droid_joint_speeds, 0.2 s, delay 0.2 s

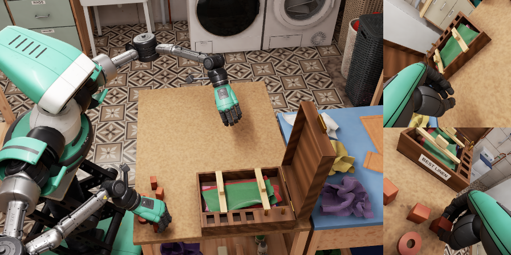R joints 121 77 -116 143 52 -63 65, 429 -186 46, 1 -1 -100, 98 18 1, 17, tips 15 30 124, 21 63 125, 4 63 125, -13 57 122, -28 59 109. L joints 103 58 -82 89 110 -61 -51, 608 213 142, 25 2 -97, -29 96 -6, 4, tips 15 -38 125, 21 -56 125, 4 -56 125, -12 -57 121, -27 -59 109. Torso joints 178. Base. Camera 716 -871 1171, -16 70 -70, 98 18 -4

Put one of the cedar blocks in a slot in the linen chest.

[0.16, -0.03, 0.22, -0.05, 0.40, -0.15, -0.15, 0.98, 0.000, 0.000, 0.000, 0.000, 0.000, 0.000, 0.000, 0.000, 0.000, 0.000, 0.000, 0.000, 0.000, 0.000, 0.000, 0.00, 0.00, 0.00, -0.01, 0.00, 0.00, 0.00, 0.96, 0.000, 0.000, 0.000, 0.000, 0.000, 0.000, 0.000, 0.000, 0.000, 0.000, 0.000, 0.000, 0.000, 0.000, 0.000, 0.000, 0.000, 0.000, 0.00]
